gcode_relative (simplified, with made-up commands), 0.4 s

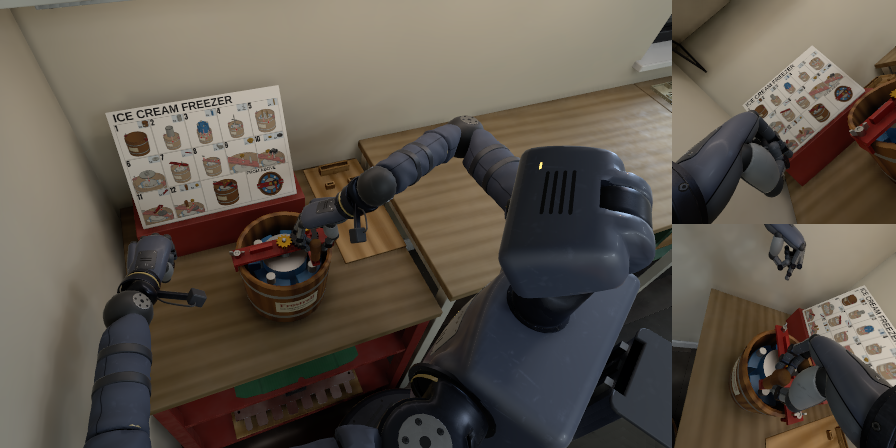R 455 -30 292, 0 1 -100, 86 51 0, 20, tips 15 29 124, 24 64 125, 6 64 125, -10 43 56, -22 42 51. L 652 198 296, 35 -35 -87, -62 60 -50, 0, tips 21 -44 80, 18 -48 124, 6 -44 74, -10 -40 67, -22 -39 60. Base. Camera 101 396 1063, 36 -51 -78, -76 -64 6

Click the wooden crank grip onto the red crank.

T1 G91 G1 X0.7 Y0.2 Z-15.3 A0.0 B0.0 C0.0 S4.7
